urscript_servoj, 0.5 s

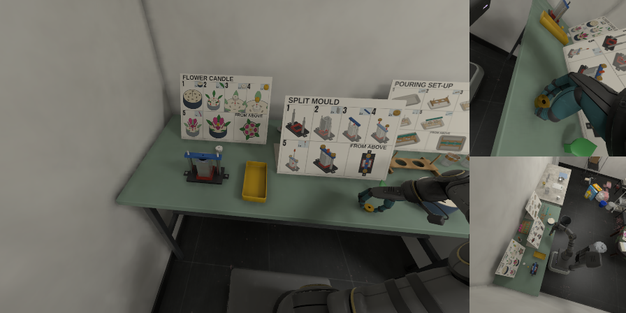R joints 86 36 45 88 12 75 -108, 373 -261 16, 0 0 -100, 52 86 0, 23, tips 13 20 104, 20 56 105, 6 56 105. Torso joints 427. Base. Camera 21 165 553, 72 6 -69, 9 -100 0
servoj([1.4957, 0.6277, 0.7823, 1.5327, 0.2040, 1.3047, -1.8835])
rq_move(182)
set_thumb([0.013, 0.020, 0.104])
set_index([0.020, 0.056, 0.105])
set_middle([0.006, 0.056, 0.105])
set_torso([0.427])
set_base([0.000, 0.000, 0.0000])

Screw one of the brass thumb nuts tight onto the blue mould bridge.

rq_move(229)
set_thumb([0.014, 0.030, 0.102])
set_index([0.019, 0.050, 0.104])
set_middle([0.005, 0.051, 0.103])
